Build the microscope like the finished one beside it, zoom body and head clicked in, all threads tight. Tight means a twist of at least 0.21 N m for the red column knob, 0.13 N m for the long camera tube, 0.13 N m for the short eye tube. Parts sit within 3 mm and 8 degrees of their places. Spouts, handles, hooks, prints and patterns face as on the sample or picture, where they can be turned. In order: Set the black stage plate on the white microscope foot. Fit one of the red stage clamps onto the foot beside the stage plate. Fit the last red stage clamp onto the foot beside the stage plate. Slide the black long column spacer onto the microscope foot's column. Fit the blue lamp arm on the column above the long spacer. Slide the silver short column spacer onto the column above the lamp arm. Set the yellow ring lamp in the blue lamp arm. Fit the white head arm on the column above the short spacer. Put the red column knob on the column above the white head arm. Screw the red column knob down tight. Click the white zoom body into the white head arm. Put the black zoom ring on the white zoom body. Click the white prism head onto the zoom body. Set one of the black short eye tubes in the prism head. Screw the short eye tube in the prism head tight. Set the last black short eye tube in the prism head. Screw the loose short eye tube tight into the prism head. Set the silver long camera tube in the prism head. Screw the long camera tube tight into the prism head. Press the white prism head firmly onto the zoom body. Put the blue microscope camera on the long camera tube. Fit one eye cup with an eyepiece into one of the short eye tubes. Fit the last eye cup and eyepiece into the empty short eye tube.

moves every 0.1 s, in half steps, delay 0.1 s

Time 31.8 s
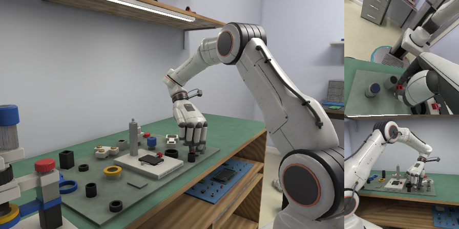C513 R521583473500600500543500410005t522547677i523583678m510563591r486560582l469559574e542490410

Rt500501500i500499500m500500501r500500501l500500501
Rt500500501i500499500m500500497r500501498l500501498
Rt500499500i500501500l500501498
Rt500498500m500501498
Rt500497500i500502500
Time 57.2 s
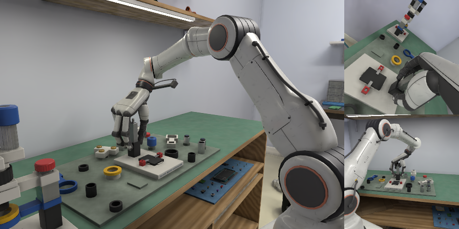C513 R465571460501600501439501421039t521536676i533597678m509597677r486558585l470556578e536487403

Rr500500503l500500502
R503496499r500500503l501500503
R503488499r500500503
R503476499r500500502
R500456500
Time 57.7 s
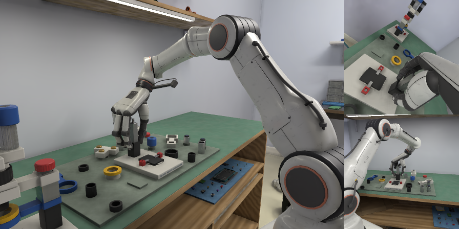C513 R466570460501600501439501421039t521536676i533597678m509597677r486558593l470555584e536487403

R500440500
R503424499
R503416499
R501424498
R495438496t500497500i500503500m500503501
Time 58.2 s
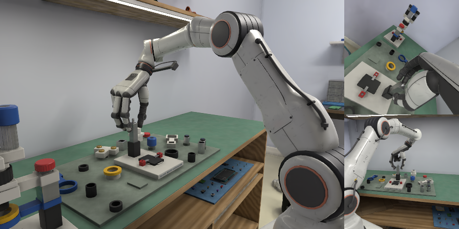C513 R466552460501600501439501421039t521536676i533597678m509597677r486558593l470555585e537485401

R483458488498502499500
R468476476
R448494460500502500500m500501500
R431504450500504500500
R424520445500504500500
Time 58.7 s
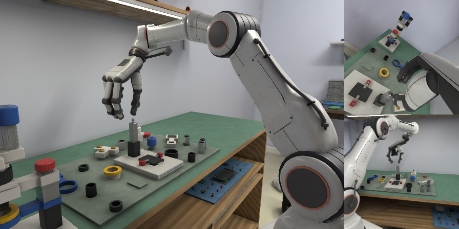C513 R458543454501600500438501422045t521533677i533600678m509600678r486558593l470555585e534485400

R420538444501504503500
R424552445501504503500
R428562447501504503500
R431570450501504504500
R434568453501504504500
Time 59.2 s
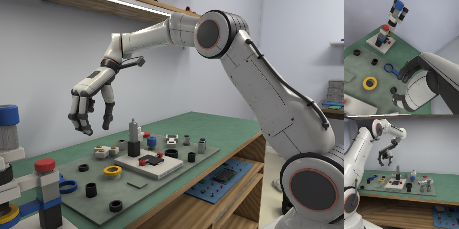C513 R437554439502600501435502424045t521533676i533600678m509600678r486558593l470555585e526487395

R434568453501504504500
R435568451501504504500
R435564451501504504500
R443554458501504503500
R458538470
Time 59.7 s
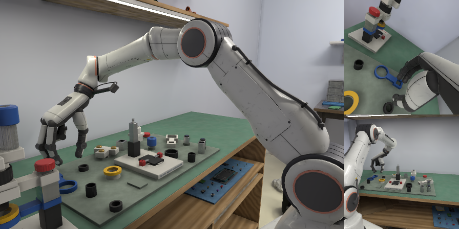C513 R418573426501600500432501426045t521533676i533600678m509600678r486558593l470555585e517492392

R474520482501502504500
R488506492
hold
hold
hold
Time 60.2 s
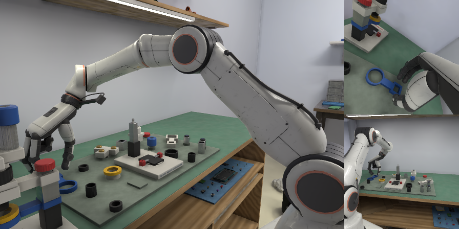C513 R411579421500600501431501427045t521533676i533600678m509600678r486558593l470555585e513495391

hold
hold
hold
R504498501
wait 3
R501502498
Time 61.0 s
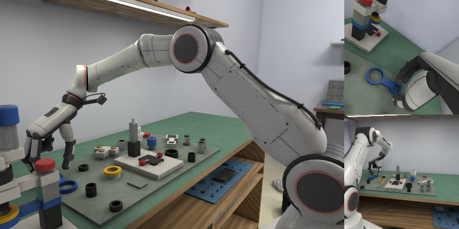C513 R411579422500600501431500428045t521533676i533600678m509600678r486558593l470555585e513494391

R501506498
R503514497
R503516499t501503500i500497500m500497500
R503514499t501508500i500491500m500494500
R502508501t500505500i500495500
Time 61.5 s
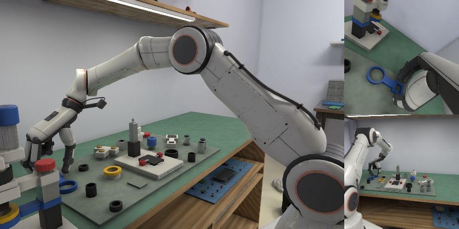C513 R411582421500600500431500428042t521535676i533598678m509598678r486558593l470555585e513495391

R502502501t500504500i500494500m500494500
Rt500499500i500499500m500499500
R504500499t501512497i499493498m500494498r500500498l500500498
Rt502526492i498488496m499489495r500500496l501500496
R503498499t503535489i498483495m499485494r500500496
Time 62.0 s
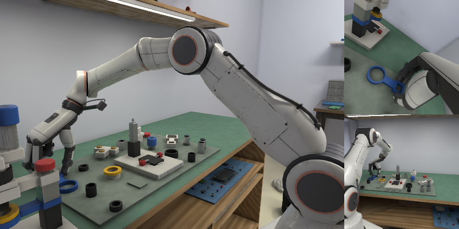C513 R411583422500600501431500428032t521539676i533592678m509593678r486558592l470555583e513495391

R502490501m499485494r500500496l501501496
R504478501t504533489i498483495r500500496l501501496
R513460507m499484494r500501496
R524444515500498500500m499485494r500501496l500501497
R540430525t504532489r499501496l500501497
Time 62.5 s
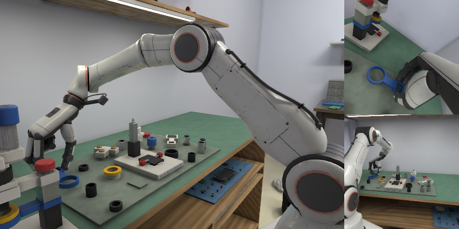C513 R412577423500600501431500427031t521541676i534592678m509593678r486558586l470556577e514494391

R552424533498498499500
R562424541498496499500t503531490i498484495r499501497l500501497
R565430543501496498500
R567432543501496498500t503530490m500486494r500502498l500501498
R569432544499496497500t503529491m500486495r500502498l500501499
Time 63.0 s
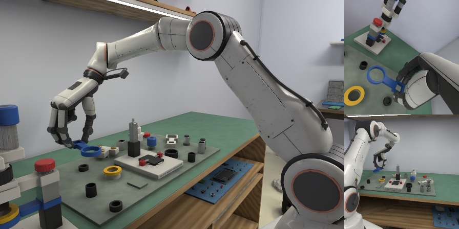C513 R427558433499600501433500425031t521541676i534592678m508593678r486559581l469558573e522487392

R570436546499496497500i498485496m500487495
R572440547499496497500
R576450549499494496500
R581462552499494496500
R582480555499496497500t503527491
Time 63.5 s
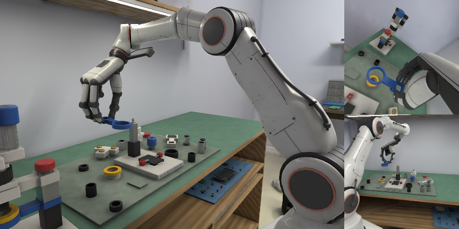C513 R447543446499600501437501422031t521540676i534592678m509593678r486561580l469559572e530485396

R579492552499496497500
R569502544499496496500t503527492i498486496m499488496
R552506533
R533512520501498498500t503528491
R518514509501498498500
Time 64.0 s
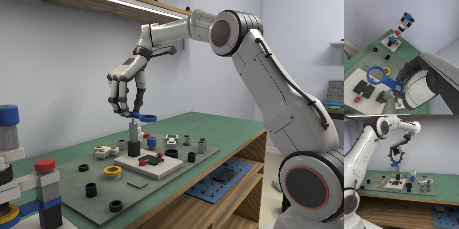C513 R464542458500600501439501421031t521540676i534592678m509593678r486561580l469559572e536485401

R508510503
hold
hold
hold
hold
hold
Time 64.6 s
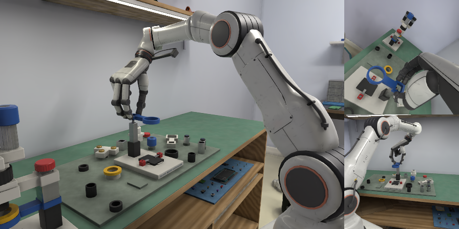C513 R466544459501600501440501420031t521540676i533592678m509593678r486561580l469559572e537485401

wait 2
R501504498499500497500
R499510497499500496500
R499516497499502496500
R501516498
R503514499
R502512501
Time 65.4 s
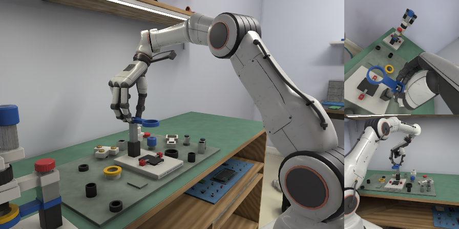C513 R465547459504600501439503421031t521540676i533592678m509593678r486561580l469559572e536486402

R502520501
R503534499
R503552499
R501564498
R501558498
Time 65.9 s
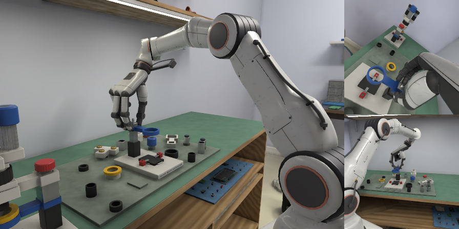C513 R465556459504600500439503421031t521540676i533592678m509593678r486561580l469559572e536486402

R501538498
R503514497
hold
R501500498
hold
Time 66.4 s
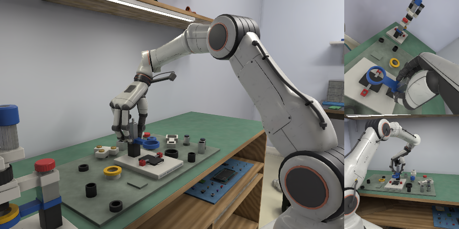C513 R465565459503600501439503421031t521540676i533592678m509593678r486561580l469559572e535487403

Rt503521494i499489497m499491497
Rt501507498i500496499m500497499
Rt500499500i500501500m500501500
Rt500499500i500502500
Rt500499500i500502500m500502500
Rt500499500i500503500m500503500
Rt500496500i500505500m500505500r500499502l500499502
R503498499r500496504
Rr500498508l501497507
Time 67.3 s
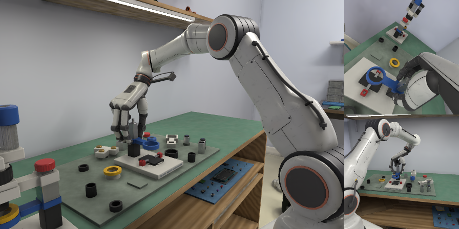C513 R465565459503600501439503421041t521535676i534597678m509598678r486560581l468559573e535487403

Rr500499506l501499504
Rr500500504l502497505
Rt500501500r500500503l501498504
Rr500500503l501498504
Rr500500503
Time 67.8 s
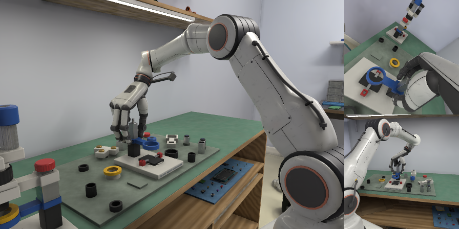C513 R465565459503600501439503421044t521534676i534599678m509599678r486557589l470554581e535487403

R503496499r500500503l501501502
R503490499r500500503l500501502
R500480500
R500462500
R503444499i500499500
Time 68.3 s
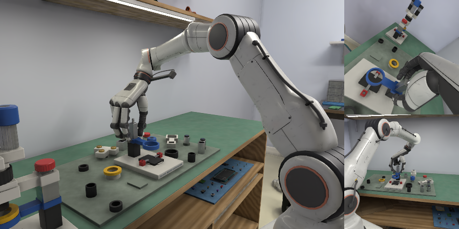C513 R465562459503600501439503421043t521534676i534599678m509599678r486557593l470555584e536487402

R501432503500504500500m500499500
R497434508500510500500
R493448514500518500500
R489464519500526500500
R487484523502532501500
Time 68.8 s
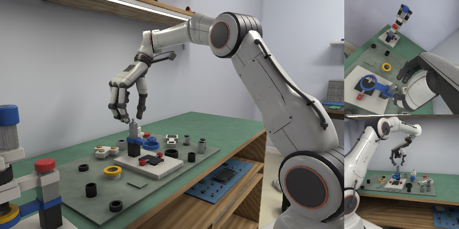C513 R464546461503600500431503428042t521534676i534598678m509598678r486557594l470555584e536486402

R487494525501536503500
R486498527501538503500
R486498527503538503500
R486500527503536503500
R486500527503538503500
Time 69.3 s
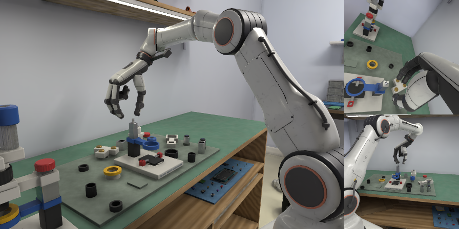C513 R460545469503600500411502455042t521534676i534598678m509598678r486557594l470555584e539484401

R486500527503538503500
R486498527503538503500
R486508527504538501500
R484522526504536501500
R484538526503536503500
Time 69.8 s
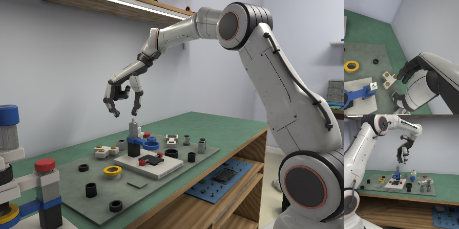C513 R455547476502600499401502489042t521534676i534598678m509598678r486557594l470555584e540481398

R486554527503538503500
R486570527504538501500
R486578527504536501500
R487574523503534503500
R489564519503530503500
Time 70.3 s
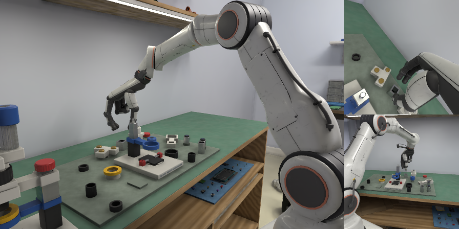C513 R450564484501600499403501524042t521534676i534598678m509598678r486557594l470555584e539481397

R493544513504520501500
R497526508502512501500
hold
R501502498502502501500
hold
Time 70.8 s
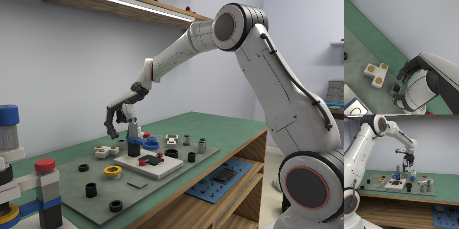C513 R449572487500600499407500537042t521534676i534598678m509598678r486557594l470555584e538482397

hold
R502504501
R502512501
R503522499
R503526499t500502500i500497500m500498500
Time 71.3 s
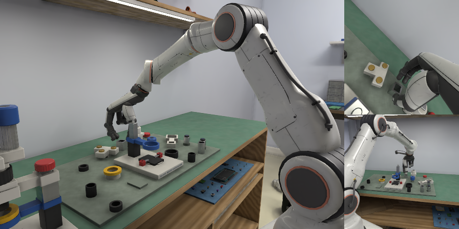C513 R449575487500600500407500537042t521534676i534598678m509598678r486557594l470555584e538482397

R502522501t500508500i500495500m500495500
R501514498t500509500i500495500
R501506498t500504500i500494500m500495500
Rt500498500i500495500m500495500
Rt501504499i499497499m500498499
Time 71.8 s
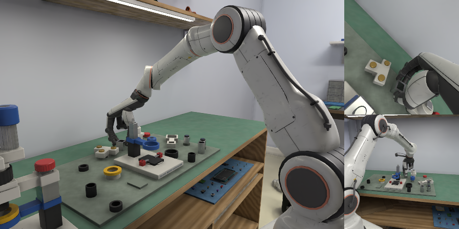C513 R448579487500600500407500537031t521540677i534592678m509593678r486557594l470555584e537483398

Rt502516496i499495498m500496498r500500496l501501497
R503498499t503526493i498492497m500493497l501501496
R503490499t502525493i499490497m499491497r500500496
R503480499i498488497m499489496r500500496l501501496
R500462500r500500496
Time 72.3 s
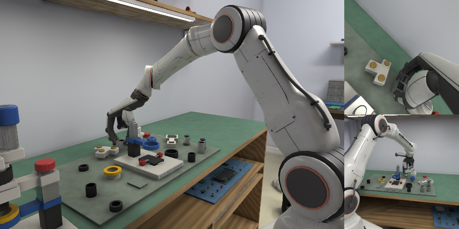C513 R449578487500600500407500537028t521543676i534592678m509592678r486557589l470556580e537483398

R500444500r500501496l501501497
R503428499i499487496r500501496l500501497
R503418497
R505414491500502500500r499501496l500501497
R511416483500504500500
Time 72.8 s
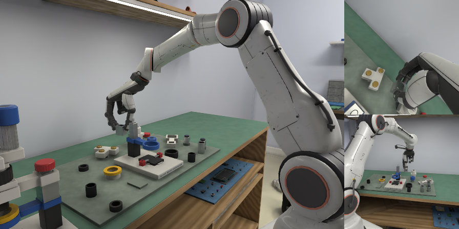C513 R449561487500600500407500538027t521543676i534591678m509592678r486558583l470558575e539480395

R521416465500510500500r499501497l500501498
R532424448498514499500
R539434433498518499500r500502498l500501499
R545448427499520497500
R546466425499520497500
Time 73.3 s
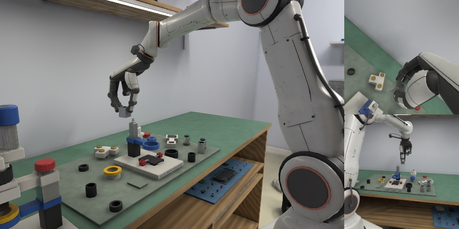C513 R456541474499600500413499549027t521543676i534591678m509592678r486560580l469559573e548471381

R542482430498518499500
R532496446498514499500
R521504465499510497500
R511512481
R505514493
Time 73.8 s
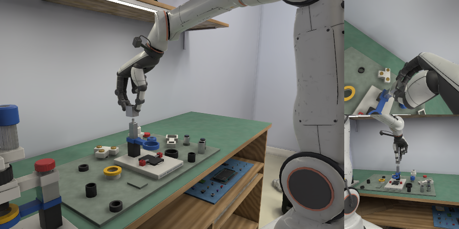C513 R465538459499600500421499561027t521543676i534591678m509592678r486561579l469560572e559465364

R503510499498500499500
hold
hold
hold
R504504501
R504510501502500501500
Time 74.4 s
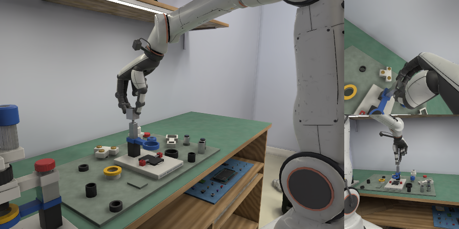C513 R465540459500600499421500561027t521543676i534591678m509592678r486561579l469560572e560465363

R503514499
R503514499
R503512499
R502514501
R503518499
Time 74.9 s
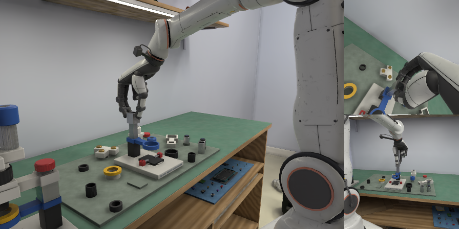C513 R465544459499600500421499561027t521543676i534591678m509592678r486561579l469560572e559465364

R503526499
R501540498
R501552498
R503544499
R503530499
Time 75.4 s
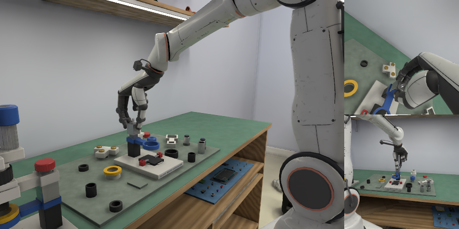C513 R465555459500600500421500561027t521543676i534591678m509592678r486561579l469560572e558465365

R503514499
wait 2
Rt502518495i498491498m500492497
Rt501506498i499497499m500497499
Rt500499500i500501500m500501500
Rt500499500m500501500
Rt500499500i500502500m500502500
Rt500498500i500502500m500502500
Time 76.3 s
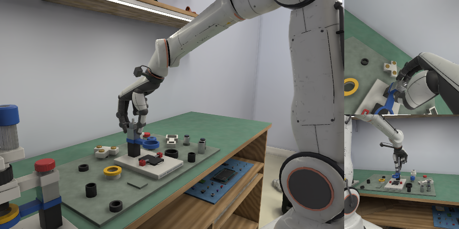C513 R465558459499600500421499561032t521541676i534593678m509594678r486561579l469560572e558465366

Rt500496500i500504500m500504500
Rt500497500i500503500m500502500
Rt500497500r500500504l501497504
Rr500498505l500498504
Rr500497510l501497508
Rr500499506l501499504
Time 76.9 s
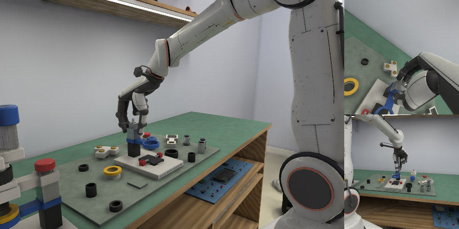C513 R465558459500600500421500561039t521536676i534597678m509597678r486560583l469557576e558465366

Rr500500505
Rr500500503l500500502
R502496501
R502488501r500500503l500500502
R503476499r500499502l501500503
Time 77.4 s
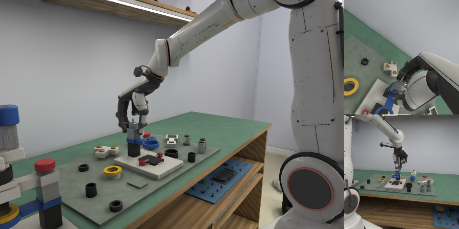C513 R465558459500600500421499561039t521536676i534597678m509597678r486558591l469556581e558465366

R503456499r500499502
R501442498500498500500t501497500i500503500m500503500
R498446493500496500500t501491500i500508500m500509500
R496462482501492498500t500490500i500510500m500510500
R490482462501482498500
